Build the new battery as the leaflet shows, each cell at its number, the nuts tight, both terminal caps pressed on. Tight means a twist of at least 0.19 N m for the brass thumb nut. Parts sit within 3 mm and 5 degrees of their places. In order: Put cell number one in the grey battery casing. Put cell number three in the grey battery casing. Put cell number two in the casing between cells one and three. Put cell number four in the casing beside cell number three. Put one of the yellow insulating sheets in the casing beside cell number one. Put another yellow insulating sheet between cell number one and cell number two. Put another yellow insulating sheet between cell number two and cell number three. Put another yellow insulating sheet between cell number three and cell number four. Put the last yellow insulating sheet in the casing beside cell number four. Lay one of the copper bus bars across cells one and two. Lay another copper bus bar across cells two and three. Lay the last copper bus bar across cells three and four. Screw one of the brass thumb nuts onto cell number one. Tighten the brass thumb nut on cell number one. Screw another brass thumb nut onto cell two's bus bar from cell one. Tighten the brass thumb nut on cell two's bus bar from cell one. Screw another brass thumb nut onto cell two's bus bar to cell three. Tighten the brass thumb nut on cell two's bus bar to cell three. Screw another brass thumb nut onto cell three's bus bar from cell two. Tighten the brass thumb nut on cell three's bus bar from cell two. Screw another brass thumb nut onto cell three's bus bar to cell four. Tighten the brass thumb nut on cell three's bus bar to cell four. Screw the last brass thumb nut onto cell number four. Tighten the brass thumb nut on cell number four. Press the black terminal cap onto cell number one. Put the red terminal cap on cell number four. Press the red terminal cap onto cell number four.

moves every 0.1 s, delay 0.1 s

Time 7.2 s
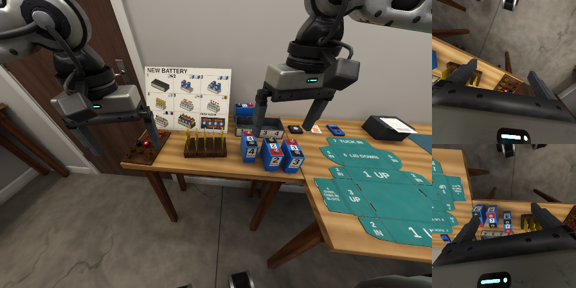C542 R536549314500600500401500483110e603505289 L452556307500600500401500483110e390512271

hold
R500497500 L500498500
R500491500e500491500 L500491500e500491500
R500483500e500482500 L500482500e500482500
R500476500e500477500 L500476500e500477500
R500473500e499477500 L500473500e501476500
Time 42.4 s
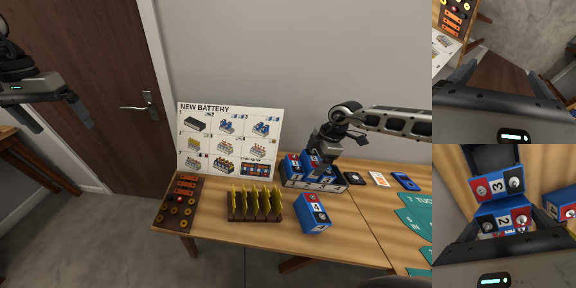C542 R592610340500600500485500401100e619532277 L402556327500600500401500483110e381518260

R499513500
R500505500
hold
R500498500
hold
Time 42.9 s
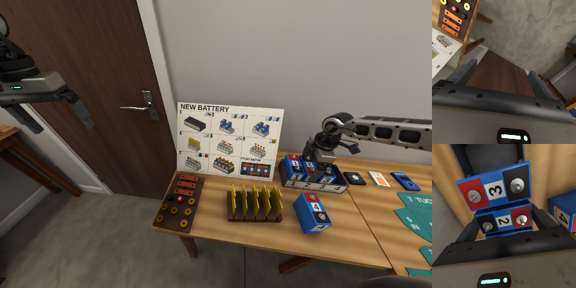C542 R592617340500600500485500401100e618534279 L402556327500600500401500483110e381518260

hold
R500501500500500500510
hold
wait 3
R500500499
hold
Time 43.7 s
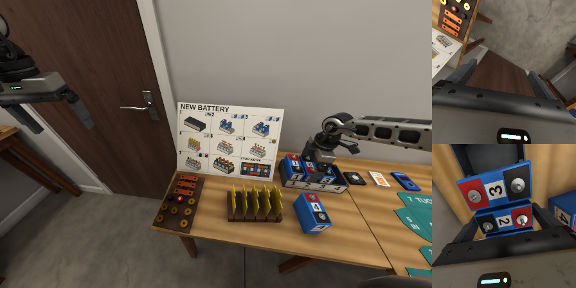C542 R592617340500600500485500401110e618534279 L402556327500600500401500483110e381518260

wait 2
R500491500
R500481500
R500471499e504490494 Le500501500
R498467495
R493469481499498500500
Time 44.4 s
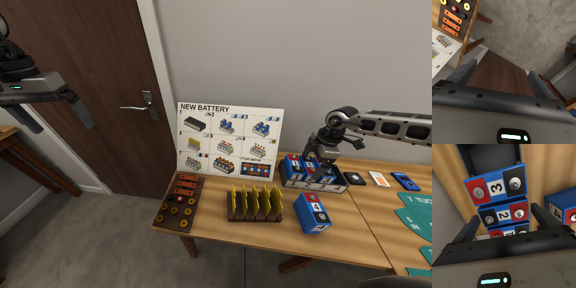C542 R592610340500600501485500401110e619531277 L402556327500600500401500483110e381518260

R488477463499496500500
R483485449500495500500
R479492442500495500500
R478499439500495500500
R480505442499495500500
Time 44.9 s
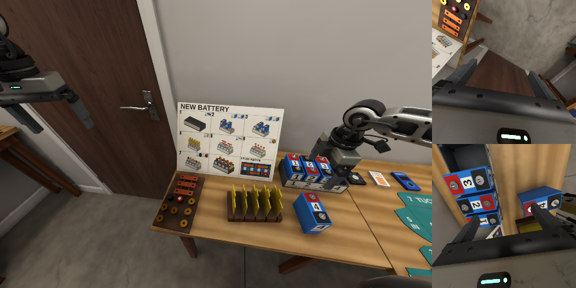C542 R585599320500600501491501400110e625532261 L402556327500600500401500483110e381518260

R484511455499495500500
R489515470
R495514485
R499509495
R500504499
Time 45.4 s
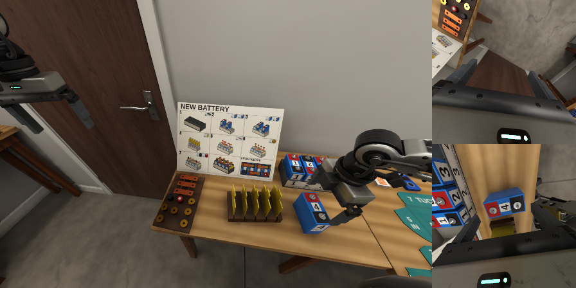C542 R578604299500600501497501400110e628534250 L402556327500600500401500483110e381518260

hold
hold
hold
R500505500
R500511500
